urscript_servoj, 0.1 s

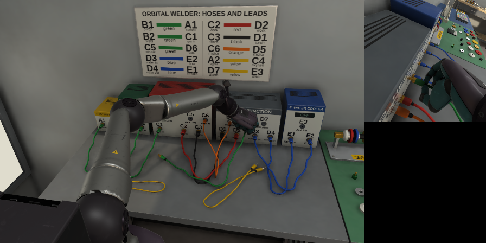R joints -11 85 -74 53 52 46 68, 750 -268 95, 32 0 -95, 0 -100 0, 0, tips 16 35 106, 19 54 109, 6 44 65, -10 42 59, -21 41 53. Torso joints 693. Base. Camera -269 -260 761, 83 21 -53, 21 -98 -5
servoj([-0.1956, 1.4756, -1.2993, 0.9250, 0.9049, 0.7983, 1.1829])
rq_move(255)
set_thumb([0.016, 0.035, 0.106])
set_index([0.019, 0.054, 0.109])
set_middle([0.006, 0.044, 0.065])
set_ring([-0.010, 0.042, 0.059])
set_little([-0.021, 0.041, 0.053])
set_torso([0.693])
set_base([0.000, 0.000, 0.0000])

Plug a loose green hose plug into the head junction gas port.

servoj([-0.1920, 1.4763, -1.3012, 0.9127, 0.9045, 0.8007, 1.1881])
set_thumb([0.018, 0.042, 0.104])
set_index([0.021, 0.047, 0.105])
set_middle([0.006, 0.045, 0.063])
set_ring([-0.010, 0.043, 0.057])
set_little([-0.021, 0.042, 0.052])
set_base([0.000, 0.000, 0.0004])
